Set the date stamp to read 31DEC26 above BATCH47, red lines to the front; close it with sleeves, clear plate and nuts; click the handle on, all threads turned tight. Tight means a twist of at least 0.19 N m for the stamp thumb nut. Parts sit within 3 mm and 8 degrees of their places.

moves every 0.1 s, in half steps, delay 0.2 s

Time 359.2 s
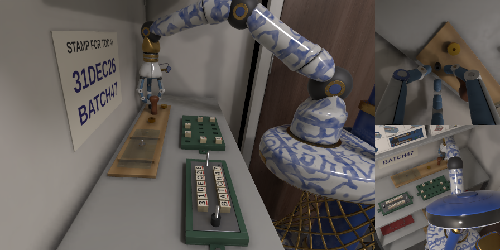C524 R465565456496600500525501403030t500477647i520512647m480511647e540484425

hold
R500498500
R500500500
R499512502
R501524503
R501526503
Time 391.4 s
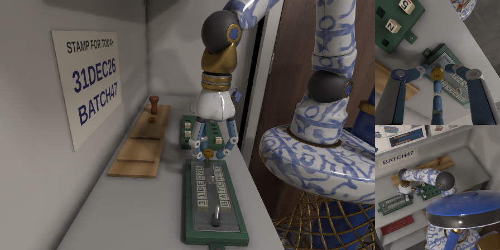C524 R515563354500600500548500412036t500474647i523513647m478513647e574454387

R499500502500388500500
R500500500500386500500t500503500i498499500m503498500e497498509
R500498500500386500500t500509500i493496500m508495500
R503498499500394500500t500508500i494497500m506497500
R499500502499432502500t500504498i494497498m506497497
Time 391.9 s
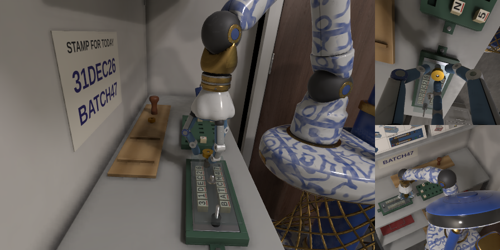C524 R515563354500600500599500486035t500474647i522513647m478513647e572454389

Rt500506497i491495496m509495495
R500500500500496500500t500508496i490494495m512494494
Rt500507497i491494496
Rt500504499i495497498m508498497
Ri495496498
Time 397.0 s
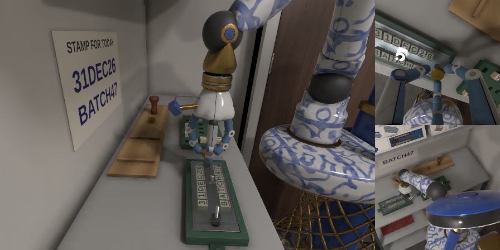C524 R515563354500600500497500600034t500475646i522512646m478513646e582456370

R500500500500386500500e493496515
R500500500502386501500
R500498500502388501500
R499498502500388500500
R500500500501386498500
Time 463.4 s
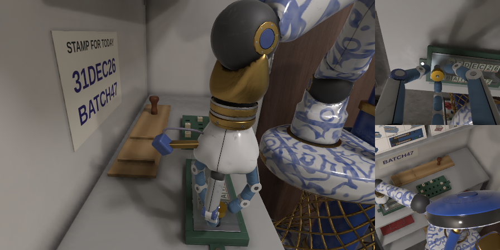C524 R515564313500600500539500592036t500475646i523513646m478514646e582470348

R495444515500478500500t500493500
R486436542500470500500t500496500
R477446568500466500500i502501500m498501500
R470468589500464500500
R467488599502462501500
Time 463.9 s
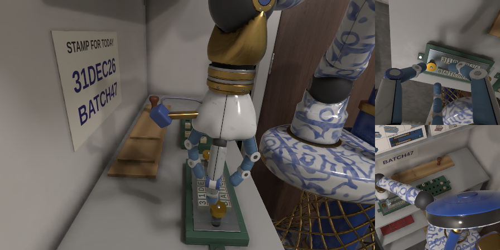C524 R513552319500600500523500597051t500466646i529517646m471517646e582466353

R466498600502462501500
R466500600502462501500
R466500602501462498500
R463500604501462498500
R464500602502462501500
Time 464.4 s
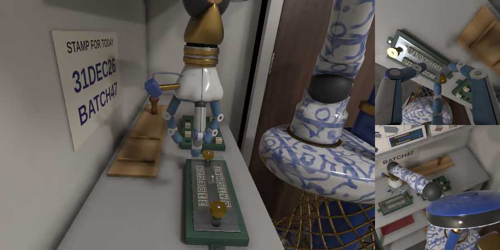C524 R505550344500600500488500599051t500466646i529517646m471517646e578459366

R466500600502464501500
R468500601502464501500e478500528
R466500602502462501500
R466500602502462501500
R466498602500462500500
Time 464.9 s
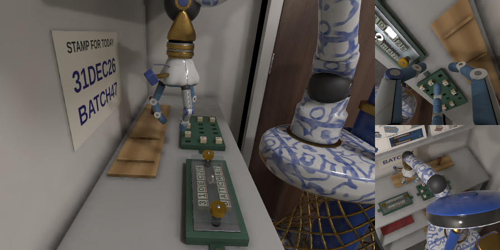C524 R495550374500600500453500588051t500466646i529517646m471517646e570458377

R466500600500462500500
R464500600502462501500
R466500602502462501500
R466500602502462501500
R466500602500462500500
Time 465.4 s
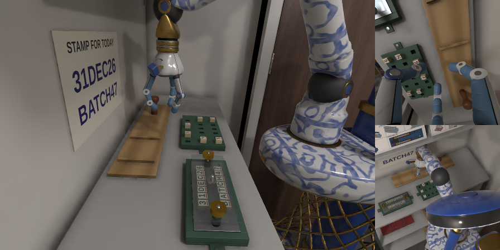C524 R486550398500600500428500569051t500466646i529517646m471517646e563460385

R464500600500462500500
R466500600502462501500
R466500600501464503500
R467502597501464503500
R471504585502468501500
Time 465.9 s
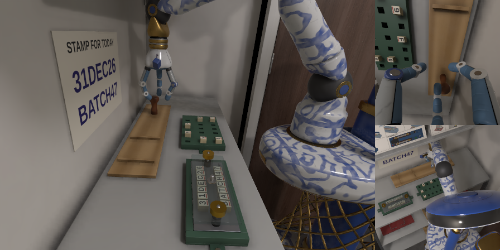C524 R477550425500600500409500541051t500466646i529517646m471517646e552466398

R480508559502476501500
R489510534500486500500
R495506515
R498502506
hold
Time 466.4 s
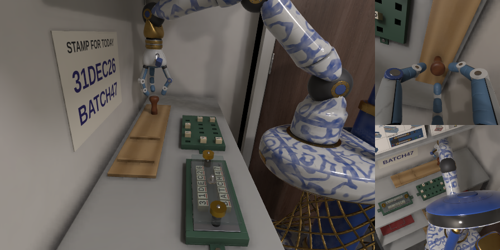C524 R472552441500600500402500520051t500466646i529517646m471517646e545473409

R500500500
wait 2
R500518500
R500540500e490510492
R500558500500498500500
R500562500
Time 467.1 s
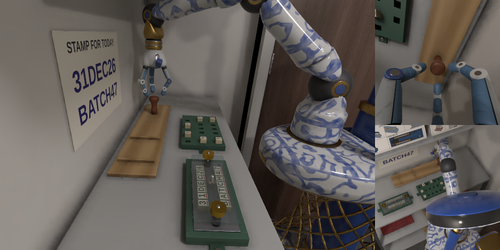C524 R471553441500600500402500520051t500466646i529517646m471517646e544474409

R501554503
R499536502
R501518498
R501506498
hold
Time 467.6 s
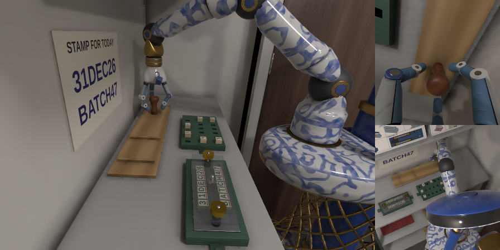C524 R471567442500600500402500519051t500466646i529517646m471517646e540478409

Rt500502500i498499500m502499500
Rt500508500i493496500m507496500
Rt500511500i490494500m510494500
Rt500511500i490494500m510494500
Rt500511500i490494500m510494500
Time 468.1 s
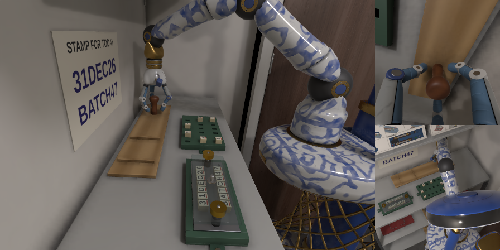C524 R471568441500600500402500519044t500471646i526515646m474515646e541478409

Rt500511500i490494500m510494500
Rt500503499i496498498m504497498
Rt500510495i486492492m514492492
Rt500519489i476486483m524486483
Rt500524486i471483479m529484479
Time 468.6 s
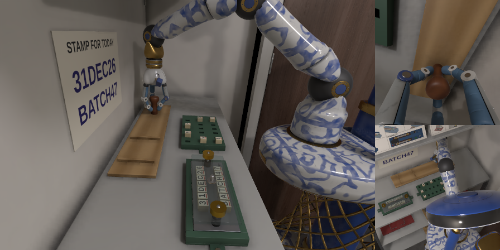C524 R471568441500600500402500519020t500482647i516509647m485509647e541478409

R500494500
R502472494500490500500i473484480
R508448484500476500500m527484480
R517438461500466500500
R524444441500462500500
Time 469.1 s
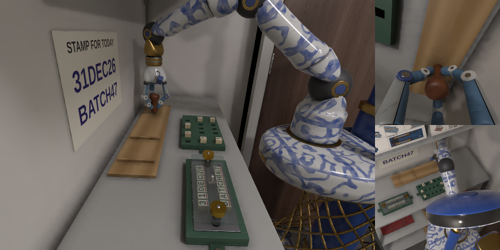C524 R472564441500600500401500514016t500484645i514508645m486508645e541477408

R530460424500462500500
R535476415500460500500
R536488411501460498500
R537496409501460498500
R537500409501460498500
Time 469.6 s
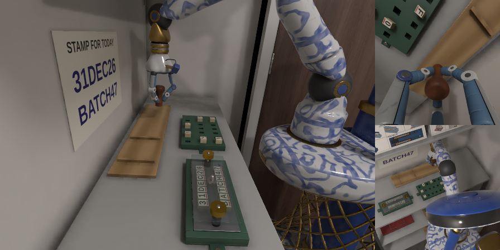C524 R480553420499600500403499476016t500484645i514508645m486508645e554464401

R537500409498460499500
R536498411498462499500
R537498409499462497500
R537500409501460498500
R536500411500460500500
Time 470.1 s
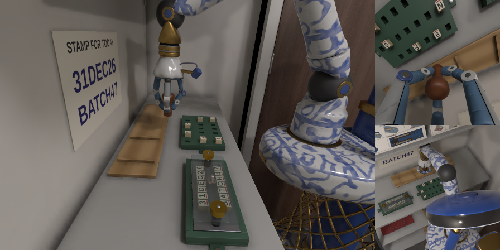C524 R490553396500600500418500443016t500484645i514508645m486508645e564457395

R536500411500460500500
R537498409498460499500
R537500409498460499500
R536498411500460500500
R536500411500462500500e513500473
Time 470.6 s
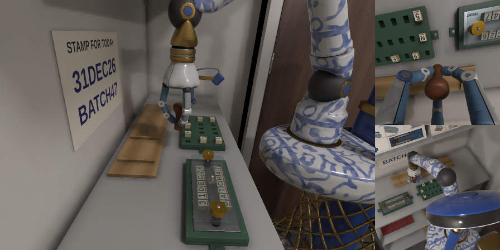C524 R499553373499600500444500417016t500484645i514508645m486508645e571454390

R535500408499462497500
R537500409499460497500
R536500411500460500500
R536502411500460500500
R535504415500462500500
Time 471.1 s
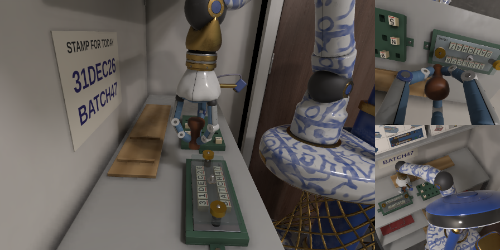C524 R508553351500600500473500404016t500484645i514508645m486508645e573455385

R527508433498470499500
R520508454498478499500i474483480
R510506476
hold
hold
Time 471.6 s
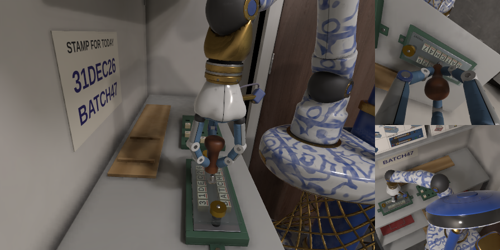C524 R515555334500600500501500400016t500484645i514508645m486508645e573456379

R499500502
hold
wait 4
R500502500
R500506500
R500508500
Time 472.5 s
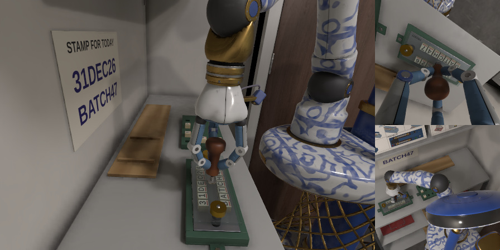C524 R515555333500600500500500400016t500484645i514508645m486508645e573457378

R500510500
R500510500
R500510500
R500508500
hold
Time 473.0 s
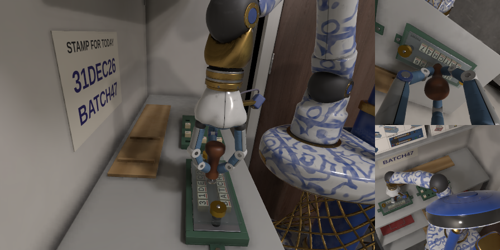C524 R515557333500600500500500400016t500484645i514508645m487508645e572457378

hold
hold
R500506500
R500512500
R500514500
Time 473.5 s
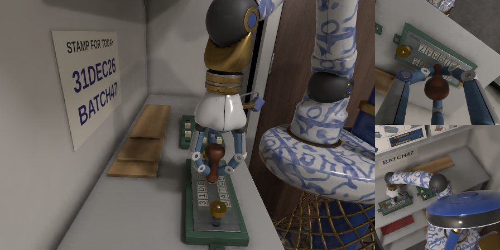C524 R515558333500600500500500400016t500484645i514508645m487508645e572457378

R499512502t500523486m526483480
R499518502
R499520502
R499520502t500521488i472484480m527484480
hold
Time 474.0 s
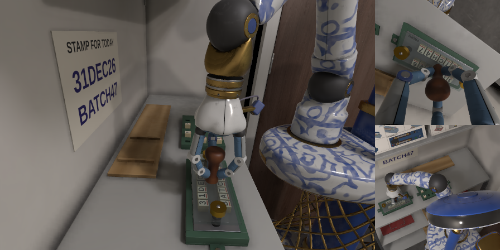C524 R515560333500600500501500400016t500484645i514508645m487508645e571458377

hold
R499512502
R499504502
R499498502
R499492502
R499492502
hold
R500494500
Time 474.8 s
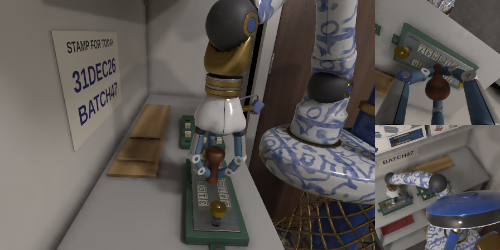C524 R515560333500600500501500400016t500484645i514508645m487508645e571458377

hold
hold
R500498500
R500502500t500517491i478488486m521488486
Rt500506497i492495496m508495496
Rt500499500i501500500m499500500
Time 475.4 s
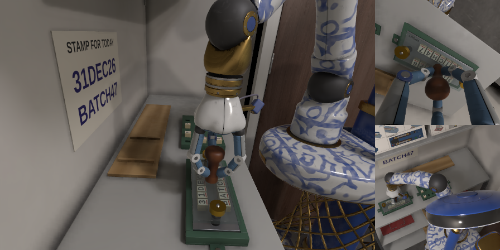C524 R515560333500600500500500400016t500484645i514508645m487508645e571458378

Rt500499500i501500500m499500500
Rt500498500i501501500m499501500
Rt500498500i501501500m499501500
Rt500494500i505503500m495503500
Rt500488501i512507500m487507500
Rt500488501
hold
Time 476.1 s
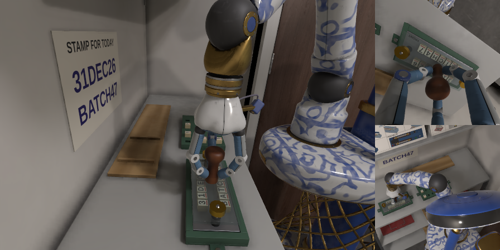C524 R515560333500600500500500400024t500480646i517510646m483510646e571458377

Rt500496500
Ri502501501
R500496500t500497500i503501501m498501501
R500474500t500491500i507504500m493504500
R502448501t500490500i508505500m491505500
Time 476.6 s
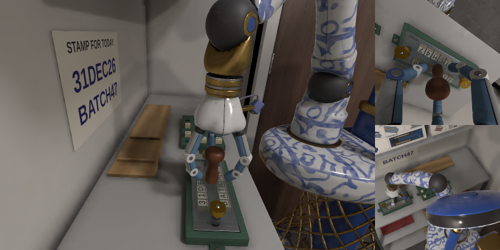C524 R515560333500600500500500400049t500468646i528517646m472517646e571458377

R510426501i507504500m493504500
R525418502
R557434500
R587460500
R598478497
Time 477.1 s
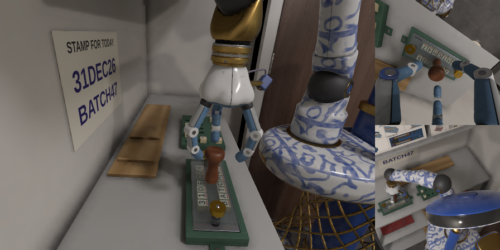C524 R517546333500600500500500400069t500457646i536521647m464521646e577454381

R594486498
R574490500
R551494500
R523498499
R506500500
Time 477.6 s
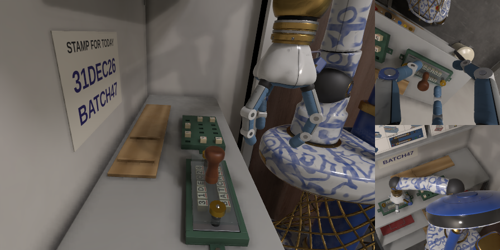C524 R540539333499600500500500400070t500457646i537521647m463521646e592448389

hold
hold
hold
hold
hold
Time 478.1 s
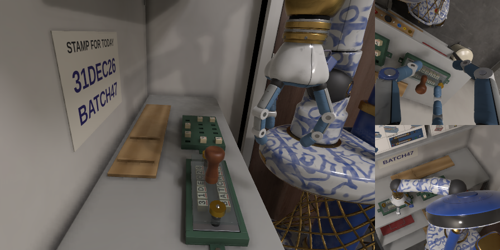C524 R543539333500600500500500400070t500457646i537521647m463521646e594447390

hold
hold
hold
hold
hold
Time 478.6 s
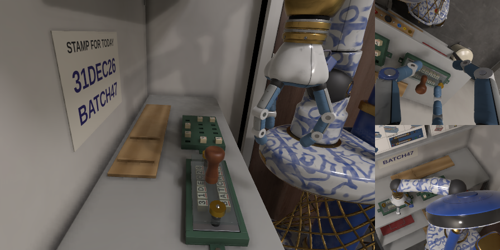C524 R543539333500600500500500400070t500457646i537521647m463521646e594447390

done
